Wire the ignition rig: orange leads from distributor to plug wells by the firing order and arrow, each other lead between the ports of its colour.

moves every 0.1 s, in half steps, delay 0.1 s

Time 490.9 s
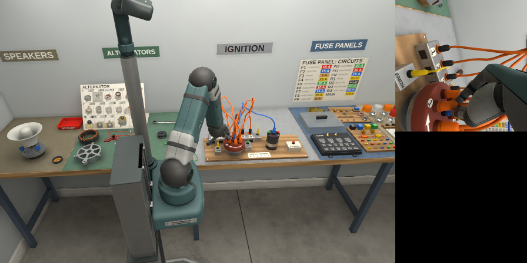C535 R542721550555581520485486598000t513539623i516559626m507544565e504601476

Rt503488501i500508499
Rt503488501i500508500m499500502
Rt500495501i499505500m499500502
Rt499500500i500501500m500500502
R498498499t499502500i499498500m500500502
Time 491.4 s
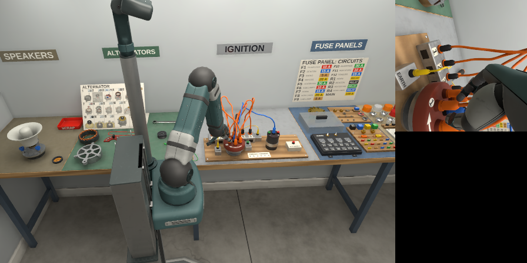C535 R542722549555582519485488598016t516525624i515568625m506544571e504601476

R489486495500498500500i500498500m500500502
R479474492500496500500t500501500m500500502
R474466490500496500500m500500502
R469466490500494500500
R456476499500490500500
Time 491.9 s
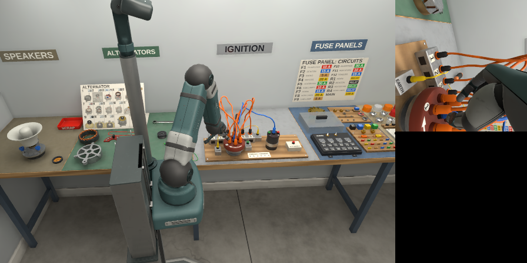C535 R537716547554582520482488598013t515527624i515567625m506543574e501597473

R438488510500486500500
R421494515500484500500
R414494516500482500500
R414492516500482500500
R422494514500484500500
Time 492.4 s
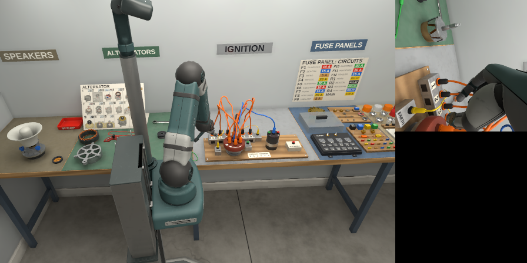C535 R518712550551581528468488594013t515527624i515567625m506543574e493593470

R452498508500490500500
hold
hold
hold
hold
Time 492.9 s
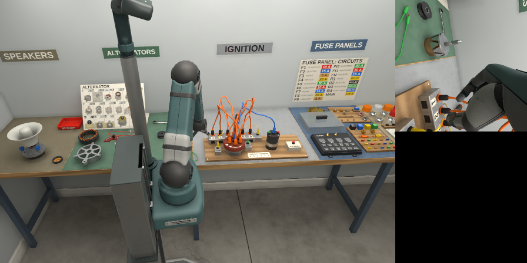C535 R510712552549581531462488592013t515527624i515567625m506543574e489592470

hold
Rt500496501i499505501
Rt500484502i499518502
Rt500470501i500528501
Rt500466498i500530498
Rt500474496i501523496
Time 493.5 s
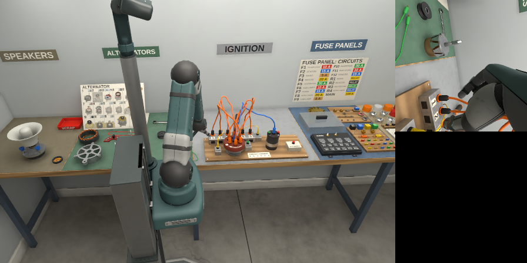C535 R510712552549581531462488592034t515514626i514582627m506544574e489592470

Rt500486497
hold
Ri500502500
hold
Rt500502501i500496502
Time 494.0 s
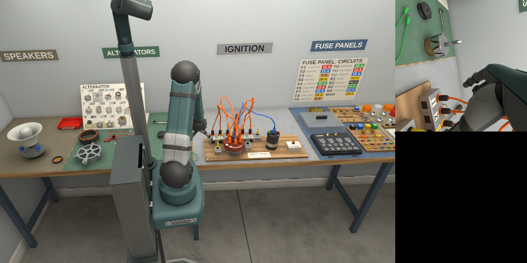C535 R510712552549581531462488592072t515488623i515606623m506544574e489592470

R478514509501506516500t500511501i500484500
R445532522504516538500i500489501
R425544531505522549500t500513501i500488497
R420546532506524552500i500487484
R418548532503524553500t500505499i500486483
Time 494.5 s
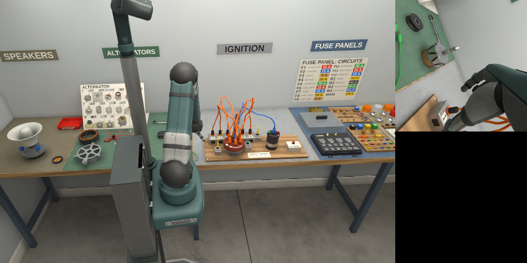C535 R499718556532590528476479595055t515498625i515592625m506544574e487596476

R418548532502524552500i501489486
R418548532502524552500t501504494i502490495
R416548531502526552500t501509487i502490499
R416550531499526553500t501512483i502488500
R418550532497526552500t500511486i500495500
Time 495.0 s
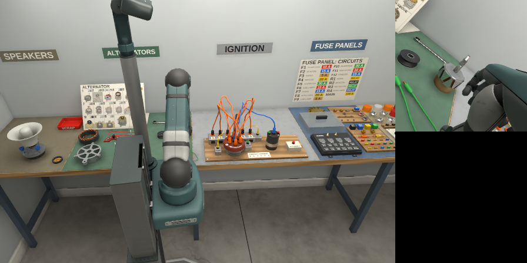C535 R476732564492596527512474596034t516508620i517571608m506544574e480607488

R419550530495526551500t500509492i500495500
R419550530494526550500t501509497i500497500
R425546526493526546500t501511499
R436540522493522541500t501509500
R459526516497514525500t500503500i500497499
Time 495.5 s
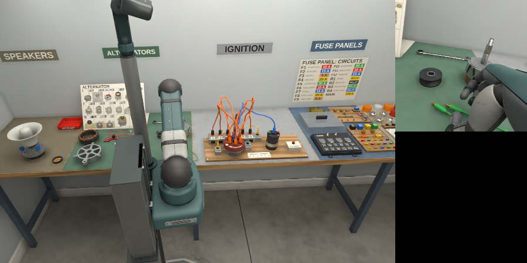C535 R453745573455585528544493590014t517524606i518563608m506544574e470622498

R484510506499506511500t500497500i500499500
Rt500502500
hold
hold
Rt501503498i501496498
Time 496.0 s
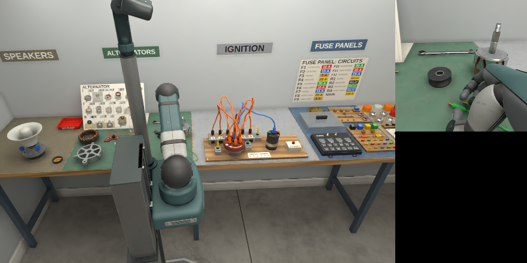C535 R447748575447580530550500587009t517529607i518562608m506544574e468627500

Rt501510495i502489494m500500497
Rt501500500i500499500m500500501
Rt500499502i499504502m500500501
hold
hold
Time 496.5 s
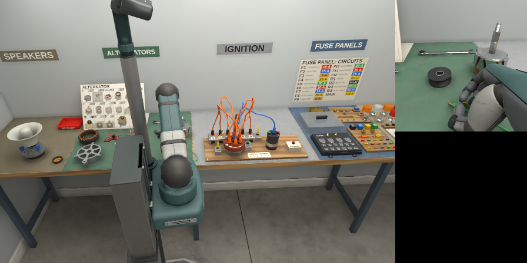C535 R447748575448580530550500587003t518533605i518558606m506543574e468627500

R497516516494490488500
R496532531489482477500
R497534525491486482500
R500526509
R500514500
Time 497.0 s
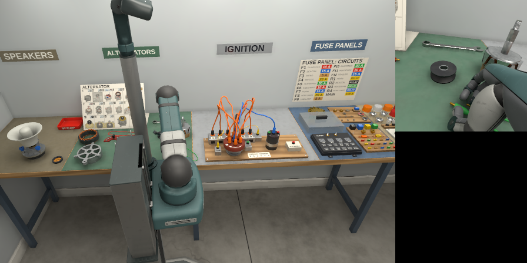C535 R446754579454587521542500591006t518532607i518562608m506543574e467631502

hold
R501504498500500500500
hold
hold
Rt500505500i501495500
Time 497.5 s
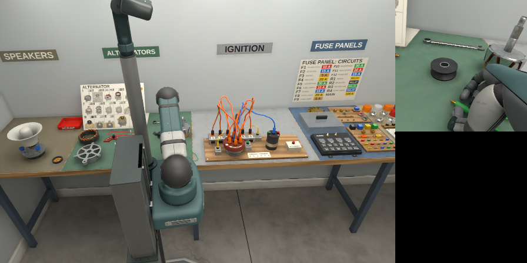C535 R447755579455587521541500591006t518532607i518562608m506543574e467633502

R499506497
Ri501495500
Ri500495500
Rt500500498i500497498m500500501
Rt501507494i502491494m500500498
